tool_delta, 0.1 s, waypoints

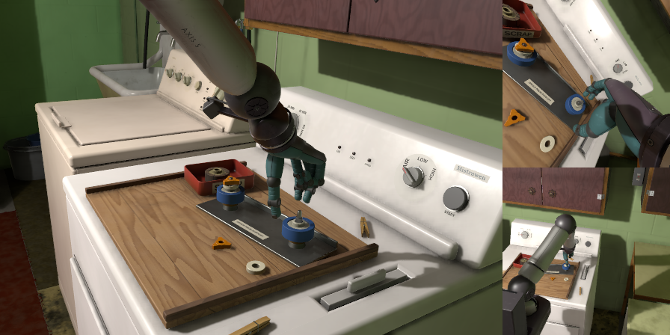R 80 332 705, 7 100 -4, 61 -2 79, 65, tips 15 7 125, 24 87 126, 7 87 126, -10 40 65, -22 39 59. Base. Camera 445, 2 36 93, 100 -4 0

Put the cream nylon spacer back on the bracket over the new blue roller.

R513427556501508499500t500499500i500501500m500501500r500500500l500500500 B500500500
